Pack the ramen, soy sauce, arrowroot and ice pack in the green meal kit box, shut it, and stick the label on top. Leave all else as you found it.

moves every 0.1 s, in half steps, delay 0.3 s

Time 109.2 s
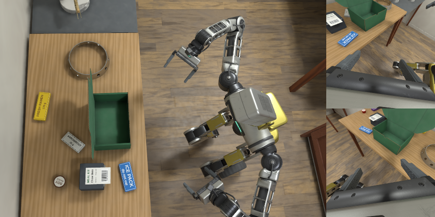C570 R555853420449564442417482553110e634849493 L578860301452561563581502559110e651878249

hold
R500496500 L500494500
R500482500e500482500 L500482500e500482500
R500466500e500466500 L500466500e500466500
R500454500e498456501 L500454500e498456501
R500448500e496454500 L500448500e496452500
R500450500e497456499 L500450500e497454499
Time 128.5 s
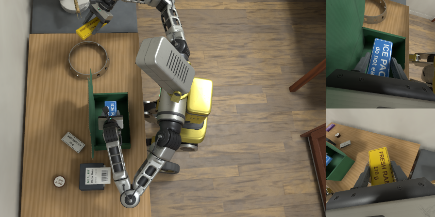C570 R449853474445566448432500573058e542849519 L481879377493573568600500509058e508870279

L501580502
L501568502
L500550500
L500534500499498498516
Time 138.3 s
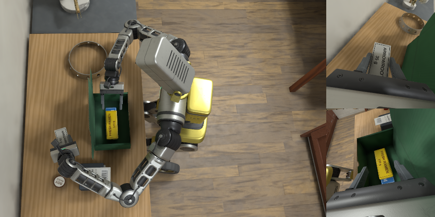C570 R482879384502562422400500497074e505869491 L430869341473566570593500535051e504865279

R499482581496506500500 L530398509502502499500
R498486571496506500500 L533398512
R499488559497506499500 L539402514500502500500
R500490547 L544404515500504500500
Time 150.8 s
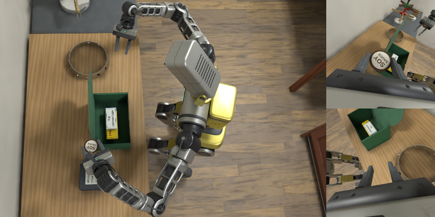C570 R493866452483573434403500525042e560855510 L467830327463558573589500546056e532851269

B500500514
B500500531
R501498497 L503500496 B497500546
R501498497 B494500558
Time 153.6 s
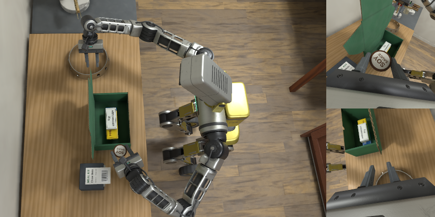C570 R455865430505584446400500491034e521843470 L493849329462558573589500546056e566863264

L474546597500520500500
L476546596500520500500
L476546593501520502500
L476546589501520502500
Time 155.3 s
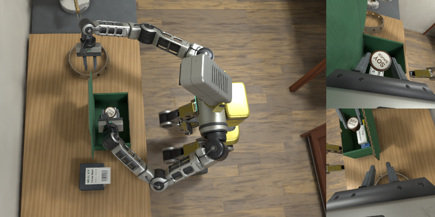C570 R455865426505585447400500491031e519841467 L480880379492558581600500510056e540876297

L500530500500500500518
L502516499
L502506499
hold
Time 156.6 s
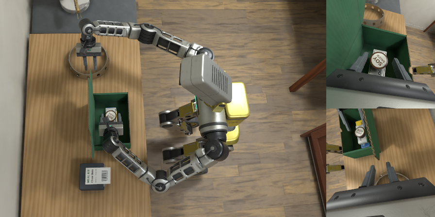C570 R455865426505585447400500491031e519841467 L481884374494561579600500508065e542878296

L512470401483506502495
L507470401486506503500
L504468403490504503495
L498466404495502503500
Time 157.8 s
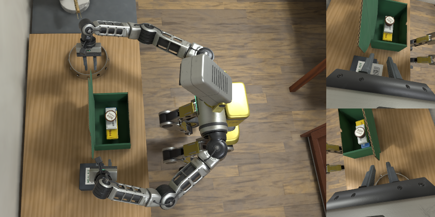C570 R455865426505585447400500491031e519841467 L476864314495579560600503504032e545853277

L480504526
L490504523
L496502509
hold
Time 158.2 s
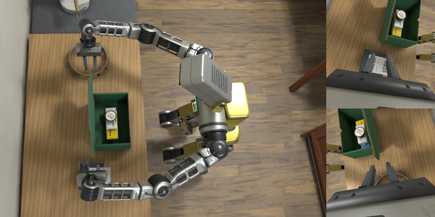C570 R455865426505585447400500491031e519841467 L466865310496584554600500508032e536842287

hold
R502504487 L498504514497498499497
R505510475500500500497 L499508528497498499496
R505510470 L499510532
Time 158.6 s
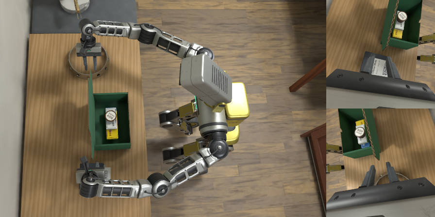C570 R455865426505585447400500491031e519841467 L465865311495584553600500508032e536842288

R503510471 L498508530
R503510471 L497508533
R504508473 L498510530
R502504483 L498506517500500500497
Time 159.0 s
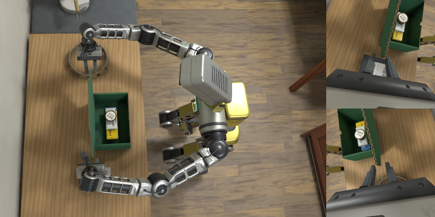C570 R455866421505585447400500491028e519843466 L465867317495585552600500509028e535844288

R499502494500500500497
hold
R500500500500500500474 L501500502500500500475
hold
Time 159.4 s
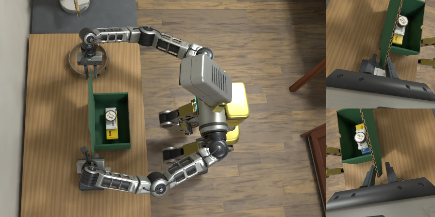C570 R456868416505585447400500491028e519845465 L464868322495585552600500509025e535846290

L500500500
hold
L500500500500498500500
R507500501500510500500 L505500502501488502500
R514498502500522500500 L513500502501476502500
R520498499500532500500 L518500504500468500500
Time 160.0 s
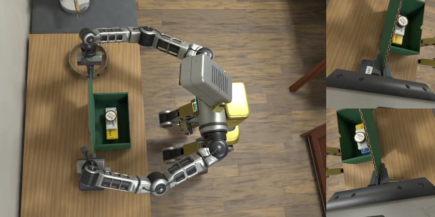C570 R456868417505585447400500491002e519845465 L465868322495585552600500509002e535846290

R521498498500536500500 L521500505500464500500
R523500497500536500500 L522500507500464500500
R522500495501536497500 L521500510500464500500
R521498493501538497500 L519500510500462500500
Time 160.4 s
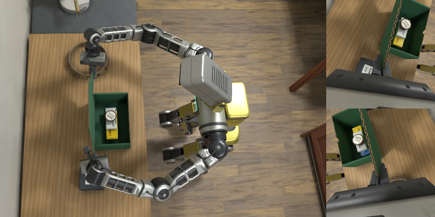C570 R458868417497585447400500506002e522848472 L467868322487585551597500524002e539850283

R522498491501538497500 L520500512500462500500
R522500491502538499500 L518500513500462500500
R520500490500538500500 L517500516500462500500
R519500488501538497500 L515500517500462500500
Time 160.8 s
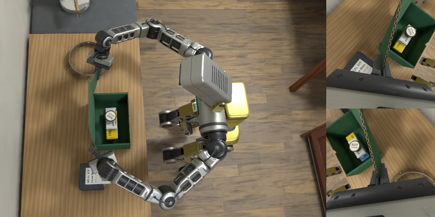C570 R463868416482585450406500533002e528850481 L471868324473585545586500550002e546854276

R518498486501538497500 L515500517500464500500
R517498485502538499500 L514500518500464500500
R517500485500536500500 L514500518501464502500
R516500483500536500500 L513500520499464503500
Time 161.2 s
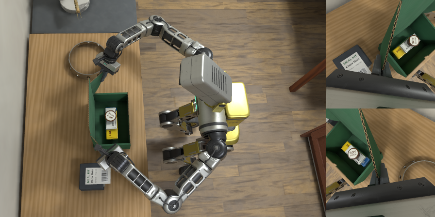C570 R467868413468585457419500559002e531850485 L475868327461585535568500573002e550855273

R516502483499538503500 L511502521500464504500
R518502482498536505500 L511504521501464506500
R518504482499536507500 L512504523500464509500
R515506481497536508500 L511506521501464511500
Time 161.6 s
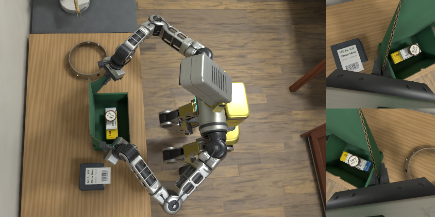C570 R471868410457584467439499579002e530850484 L478868331452585523545501589002e550855273

R515508481497534511500 L511508521500466513500
R513510482496534513500 L509510522502468517500
R513510482494532514500 L509512522503468519500
R513512482492530515500 L508514520503470519500
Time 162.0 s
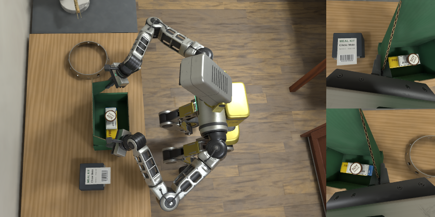C570 R474869406445581480464498593002e528850481 L481869336442581509518502598002e547856276

R511516483491528518500 L509516518503472523500e489512517
R512520489493518526500 L510522511501484529500e505510497
R514524497496506531500 L512526505497496533500e519516484
R512522501497500529500 L512524501495500530500e519520485
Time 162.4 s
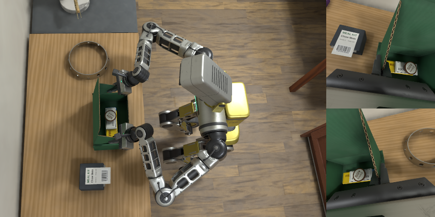C570 R477872402432572492488500599002e524853475 L483871340432573495493501600002e543859281

R507518501498500522526 L509520500497500524500e517518489
R504510500499500512500 L505512497496506513500e518510486
L503504494493510504500e517498480
L502500495495508498500
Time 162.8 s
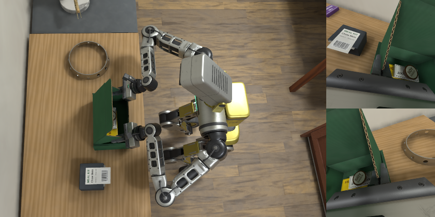C570 R480876401417555495496502600002e526859475 L485876342418556489486498599002e546862279

L499500498
hold
hold
hold
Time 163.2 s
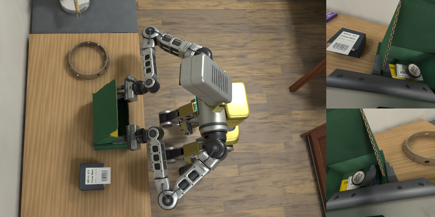C570 R480878401414551495496502600028e526860475 L486878341414551492491501600002e549863276

hold
R522498502502500495500
R546498506501500488500e496478500
R555496505500500487500e493466504
R551494507502498486500e495464503
R539474514502492486500e505460518
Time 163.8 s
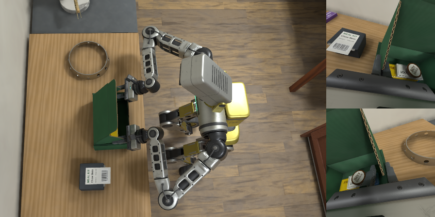C570 R482878401415552495496502600028e526860475 L486878341414551492491501600002e549863276

R525450518501484488500
R518436513502476487500
R515430503504470487503
R515428499506466486500
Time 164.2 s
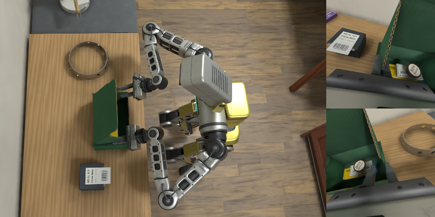C570 R493875403421561493493502600028e526852477 L486878341414551492491501600002e549863276

R515428499506466486500
R514426497504466487500
R512426496505466488503
R506426495504464491500
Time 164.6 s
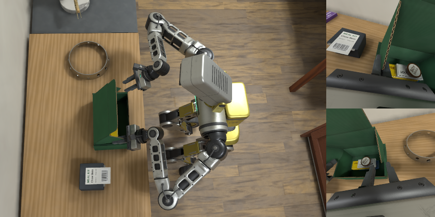C570 R497860404430568479472501596031e530843485 L486878341414551492491501600002e549863276

R503424492503464494500
R492422488499464498500
R481424485497464504504
R468436481492464506500
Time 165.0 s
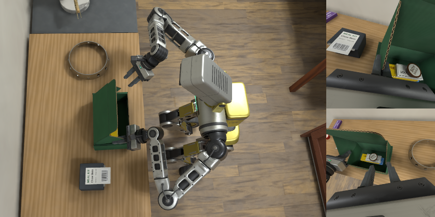C570 R499843404443575465448501586034e532836486 L486878341414551492491501600002e549863276

R458448475488466508500
R454464468488466508500
R455478465490466507504
R458492463494466505500
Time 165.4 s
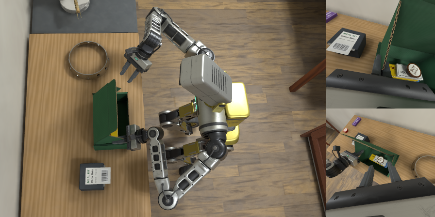C570 R495827400454573449427502568038e530833483 L486878341414551492491501600002e549863276

R463500463497464504500
R465506464501462502500
R468508465503464501500
R470512464504464500500
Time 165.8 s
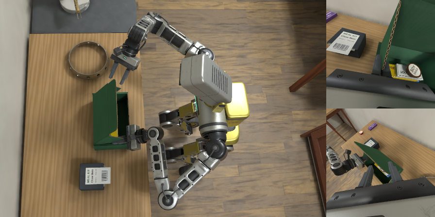C570 R486821393466567434412502547042e525835477 L486878341414551492491501600002e549863276

R473512465504464500503
R474516464505464502500
R479520464506466503504
R491524462505472502500
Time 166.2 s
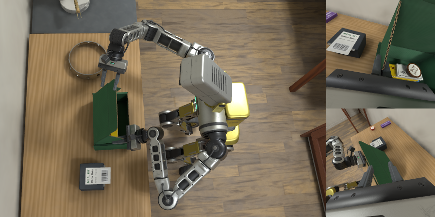C570 R479823385486568428402502521042e519835465 L486878341414551492491501600002e549863276

R506526463504478503500
R523522479
R537518497501496502500
R539522507
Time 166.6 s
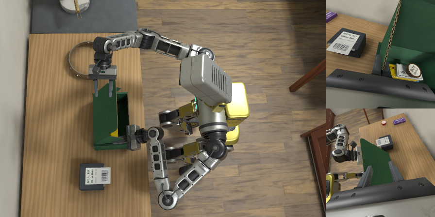C570 R475827377504571430400501495046e516833453 L486878341414551492491501600002e549863276

R536530504501500502500
R526540502501500502500
R514548502
R498554501501500502500
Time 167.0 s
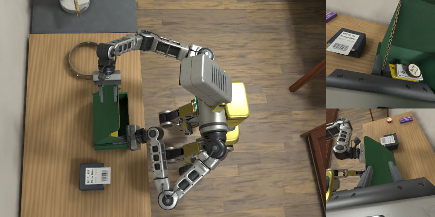C570 R481832374506572431401499490046e516837455 L486878341414551492491501600002e549863276

R488554499502500504497
R484546499
R484536499500502504494
R484532499
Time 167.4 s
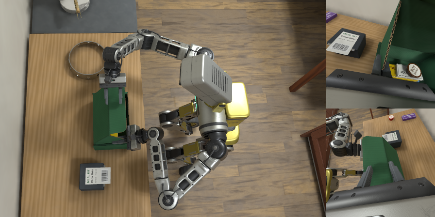C570 R485840375506572430401498490047e517844460 L486878341414551492491501600002e549863276

R484534499502502504496
R479542499
R477550499505502502492
R478546496
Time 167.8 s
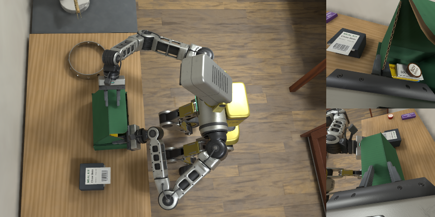C570 R484845375504571429401495489039e517847461 L486878341414551492491501600002e549863276

R480536497
R486528498
hold
R495518498503502501500
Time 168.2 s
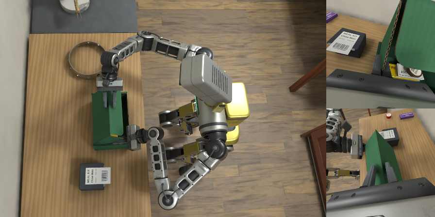C570 R481850375503571429401494490028e518849461 L486878341414550492491501600002e549863276

hold
R496514500
R496514500504500500503 L500498500501500502516
R497512499
